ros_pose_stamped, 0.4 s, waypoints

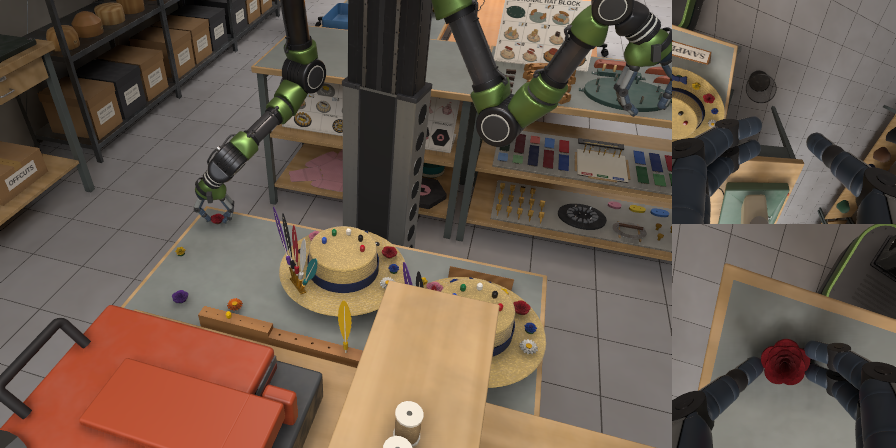R 335 -342 22, -10 -7 -99, -57 82 0, 36, tips 0 -27 146, 12 26 146, -12 26 147. L 85 692 548, 1 26 -97, -40 89 23, 40, tips 0 29 146, 12 -28 146, -12 -28 146. Base. Camera 1324 677 1086, -67 -40 -62, -51 86 -1
right_pose: {position: {x: 0.3349, y: -0.3415, z: 0.0222}, orientation: {x: 0.299, y: -0.952, z: 0.020, w: 0.059}}
right_gripper: {position: 0.0358}
right_thumb: {thumb_x: 0.0000, thumb_y: -0.0269, thumb_z: 0.1455}
right_index: {index_x: 0.0115, index_y: 0.0263, index_z: 0.1464}
right_middle: {middle_x: -0.0115, middle_y: 0.0258, middle_z: 0.1465}
left_pose: {position: {x: 0.0847, y: 0.6916, z: 0.5477}, orientation: {x: -0.203, y: 0.970, z: 0.126, w: 0.031}}
left_gripper: {position: 0.0396}
left_thumb: {thumb_x: 0.0000, thumb_y: 0.0289, thumb_z: 0.1456}
left_index: {index_x: 0.0115, index_y: -0.0277, index_z: 0.1464}
left_middle: {middle_x: -0.0115, middle_y: -0.0279, middle_z: 0.1464}
base: {forward: 0.0000, left: 0.0000, turn_left: 0.000}

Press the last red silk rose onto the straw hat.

right_pose: {position: {x: 0.3347, y: -0.3413, z: 0.0230}, orientation: {x: 0.300, y: -0.952, z: 0.020, w: 0.060}}
right_gripper: {position: 0.0174}
right_thumb: {thumb_x: 0.0000, thumb_y: -0.0096, thumb_z: 0.1401}
right_index: {index_x: 0.0115, index_y: 0.0144, index_z: 0.1434}
right_middle: {middle_x: -0.0115, middle_y: 0.0119, middle_z: 0.1432}
left_pose: {position: {x: 0.0849, y: 0.6916, z: 0.5477}, orientation: {x: -0.203, y: 0.970, z: 0.126, w: 0.031}}
left_gripper: {position: 0.0395}
left_thumb: {thumb_x: 0.0000, thumb_y: 0.0287, thumb_z: 0.1458}
left_index: {index_x: 0.0115, index_y: -0.0280, index_z: 0.1464}
left_middle: {middle_x: -0.0115, middle_y: -0.0282, middle_z: 0.1465}
base: {forward: 0.0001, left: 0.0000, turn_left: 0.000}
